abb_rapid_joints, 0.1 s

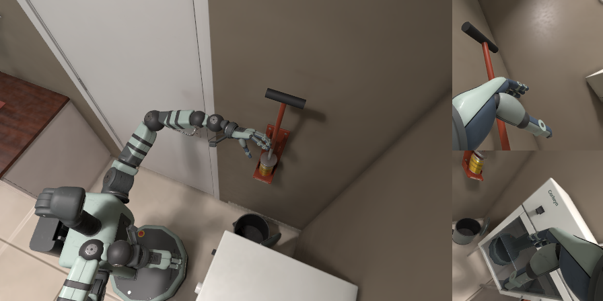R joints 167 29 81 123 79 -35 5, 336 -90 1250, 0 0 -100, 100 0 0, 81, tips 13 -10 103, 18 89 104, 3 90 105, -11 90 102. L joints 130 62 73 81 13 -13 -54, 640 287 1367, 64 -58 -50, -60 1 -80, 81, tips 13 8 104, 18 -85 106, 3 -87 105, -11 -87 102. Torso joints 749. Camera 549 -208 2261, -3 48 -88, 100 6 0
T_ROB_R: MoveAbsJ [167.1,28.6,81.1,123.1,79.2,-35.1,5.2], vmax, fine, tool0;
T_ROB_R: g_MoveTo 80.6;
T_ROB_R: Set_thumb [12.5,-10.3,103.3];
T_ROB_R: Set_index [17.8,89.0,104.3];
T_ROB_R: Set_middle [3.3,89.6,105.3];
T_ROB_R: Set_ring [-10.6,89.9,102.2];
T_ROB_L: MoveAbsJ [129.7,62.1,72.9,81.5,12.9,-12.7,-53.9], vmax, fine, tool0;
T_ROB_L: g_MoveTo 80.6;
T_ROB_L: Set_thumb [12.8,8.2,103.9];
T_ROB_L: Set_index [17.5,-85.1,105.6];
T_ROB_L: Set_middle [3.3,-86.6,105.3];
T_ROB_L: Set_ring [-10.8,-86.6,102.0];
Set_torso [749.1];

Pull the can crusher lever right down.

T_ROB_L: MoveAbsJ [126.1,64.1,75.7,82.4,5.5,-11.7,-48.4], vmax, fine, tool0;
T_ROB_L: g_MoveTo 80.1;
T_ROB_L: Set_thumb [12.9,7.9,104.0];
T_ROB_L: Set_index [17.5,-86.3,105.3];
T_ROB_L: Set_middle [3.4,-86.6,105.3];
T_ROB_L: Set_ring [-10.7,-86.5,102.0];
